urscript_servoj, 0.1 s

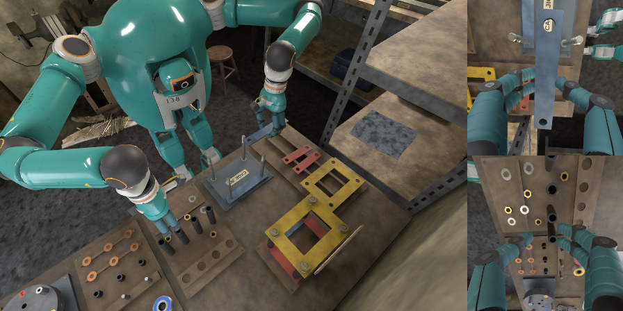R joints 73 61 -45 91 83 -103 44, 508 -273 168, 0 0 -100, 100 -1 0, 33, tips 0 -26 145, 12 25 146, -12 25 147. L joints 87 59 -66 108 -86 84 -113, 449 125 168, 4 -14 -99, -100 2 -4, 25, tips 0 22 145, 12 -20 146, -12 -20 146. Torso joints 475. Base. Camera 794 -251 705, -49 34 -80, 62 79 -5
servoj([1.2737, 1.0563, -0.7921, 1.5925, 1.4500, -1.8007, 0.7614]) # right
rq_move(188) # right
set_thumb([0.000, -0.026, 0.145]) # right
set_index([0.012, 0.025, 0.146]) # right
set_middle([-0.012, 0.025, 0.147]) # right
servoj([1.5269, 1.0264, -1.1479, 1.8869, -1.5095, 1.4660, -1.9772]) # left
rq_move(205) # left
set_thumb([0.000, 0.022, 0.145]) # left
set_index([0.012, -0.020, 0.146]) # left
set_middle([-0.012, -0.020, 0.146]) # left
set_torso([0.475])
set_base([0.000, 0.000, 0.0000])

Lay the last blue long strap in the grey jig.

rq_move(187) # right
set_middle([-0.012, 0.025, 0.146]) # right
servoj([1.5694, 0.8910, -1.1659, 1.8707, -1.5433, 1.4739, -1.8475]) # left
rq_move(235) # left
set_thumb([0.000, 0.007, 0.139]) # left
set_index([0.012, -0.008, 0.142]) # left
set_middle([-0.012, -0.008, 0.142]) # left
set_base([0.000, 0.000, 0.0001])
